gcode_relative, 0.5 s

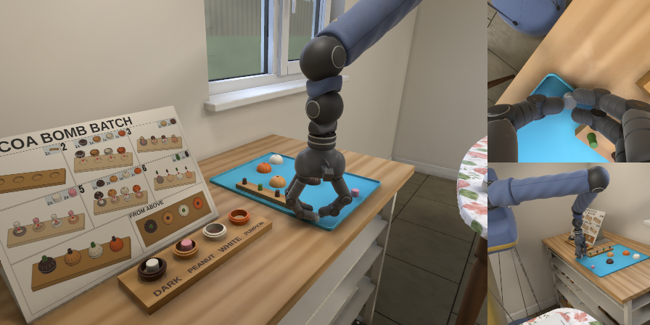R 591 -57 20, 0 -1 -100, 64 77 0, 9, tips 0 -17 158, 15 15 160, -15 15 160. Base. Camera 173 450 415, 76 -54 -37, -58 -81 -1

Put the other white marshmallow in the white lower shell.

G91 G1 X0.8 Y2.8 Z25.0 A0.0 B0.0 C0.0 S7.5
M100 (thumb) 0.0 1.5 0.5
M100 (index) 0.0 -1.0 0.6
M100 (middle) 0.0 -1.1 0.6
